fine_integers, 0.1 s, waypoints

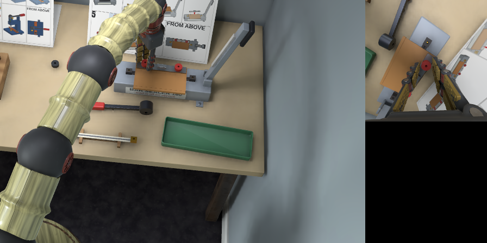R 656 -510 97, 0 0 -100, 97 23 0, 33. Camera -391 -116 1665, 44 -24 -86, -30 -95 11
65605,-50981,9680,-19418,-24671,-59,3303

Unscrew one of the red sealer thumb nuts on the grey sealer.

65565,-50976,9644,-26602,-16659,-59,3307
